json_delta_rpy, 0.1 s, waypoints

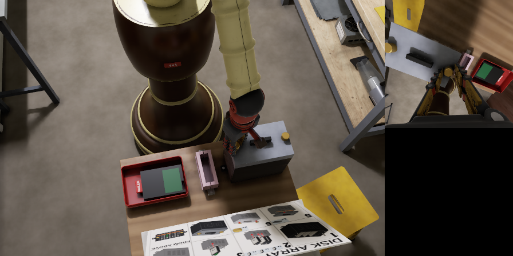R 565 156 216, 0 -1 -100, 48 -87 0, 33. Base. Camera 978 -26 1260, -42 5 -90, 15 99 -2

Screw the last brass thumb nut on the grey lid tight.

{"arm": {"position": {"x": -0.1, "y": 1.2, "z": -0.4}, "rotation": {"roll": -0.1, "pitch": 0.0, "yaw": 6.1}, "grip": 0.26}, "base": {"forward": 0.0, "left": -0.7, "turn_left": 0.0}}
